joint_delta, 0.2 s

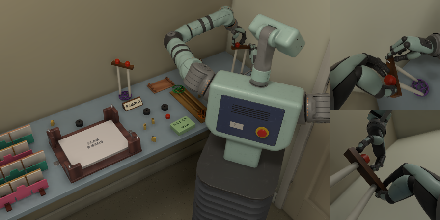R joints 53 2 -48 62 -99 -53 153, 616 123 198, 90 45 0, 0 0 100, 2, tips 13 28 104, 13 47 106, 5 38 53. L joints 76 62 -50 93 105 -79 32, 581 185 222, 0 1 -100, -79 61 0, 32, tips 12 -17 104, 20 -61 105, 5 -61 105. Torso joints 251. Base. Camera -1104 -79 1221, 70 28 -66, 37 -93 0

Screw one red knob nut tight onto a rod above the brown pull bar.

R500499499496500499502498t504530485i508465477m500500500 L545502434563374428883501t500500500i500500501m500499500
